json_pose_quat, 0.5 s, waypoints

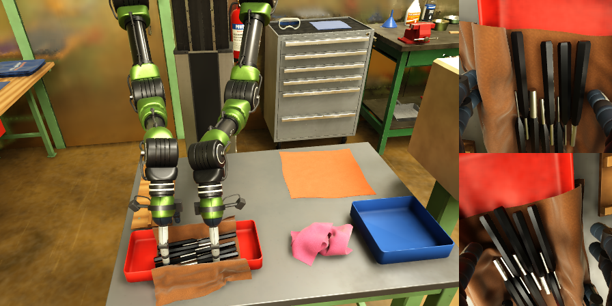R 731 -36 899, -5 -1 -100, -100 -3 5, 120, tips 0 -69 146, 12 67 147, -12 68 147. L 718 80 880, -5 0 -100, 99 12 -5, 117, tips 0 68 146, 12 -67 147, -12 -67 147. Base. Camera 1353 162 1560, -84 -4 -54, -3 100 -4
{"right": {"position": [0.731, -0.036, 0.899], "rotation": [0.021, 0.717, -0.697, -0.016], "gripper": 0.120, "thumb": [0.000, -0.069, 0.146], "index": [0.012, 0.067, 0.147], "middle": [-0.012, 0.068, 0.147]}, "left": {"position": [0.718, 0.080, 0.880], "rotation": [0.016, -0.662, -0.749, 0.017], "gripper": 0.117, "thumb": [0.000, 0.068, 0.146], "index": [0.012, -0.067, 0.147], "middle": [-0.012, -0.067, 0.147]}, "base": [0.000, 0.000, 0.000]}

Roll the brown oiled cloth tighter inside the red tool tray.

{"right": {"position": [0.731, -0.036, 0.881], "rotation": [0.020, 0.717, -0.696, -0.016], "gripper": 0.119}, "left": {"position": [0.718, 0.080, 0.876], "rotation": [0.018, -0.662, -0.749, 0.019], "thumb": [0.000, 0.067, 0.146], "index": [0.012, -0.066, 0.147], "middle": [-0.012, -0.066, 0.147]}}
